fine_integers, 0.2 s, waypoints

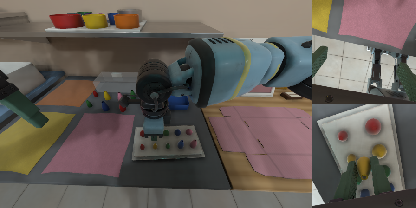R 403 13 69, 1 1 -100, 100 1 1, 22. L 327 283 237, 0 0 -100, 0 -100 0, 110. Base. Head 2 44. Camera 216 2 392, 72 2 -70, 3 -100 0
40286,1335,6854,22066,22334,180,2180,32670,28310,23681,31412,25,14,11000,0,0,0,287,7701

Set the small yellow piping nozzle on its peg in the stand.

38431,1183,6800,22082,22354,140,1689,32694,28311,23676,31415,28,17,11000,2,0,0,280,7702
